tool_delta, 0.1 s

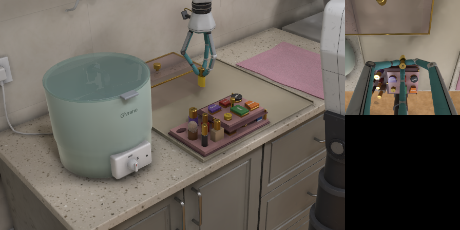R 68 742 1510, 0 100 0, 99 0 15, 13, tips 0 -13 198, 12 7 198, -11 6 198. Base. Camera 879, -2 51 86, 100 4 0

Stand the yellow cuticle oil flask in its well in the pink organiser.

R478486486500500524487t500516494i479488490m521487490 B500500500
